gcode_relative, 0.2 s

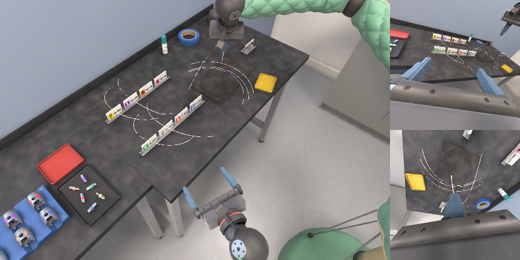R 684 -605 224, 2 -30 -95, 100 8 0, 0. L 690 -96 156, 56 -80 -21, -81 -59 8, 110. Camera 675 193 826, 9 -56 -82, -99 -14 -1

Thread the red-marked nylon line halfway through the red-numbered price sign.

T1 G91 G1 X23.5 Y-13.1 Z20.8 A0.4 B0.3 C4.4 S0.0
T2 G91 G1 X0.0 Y0.1 Z0.0
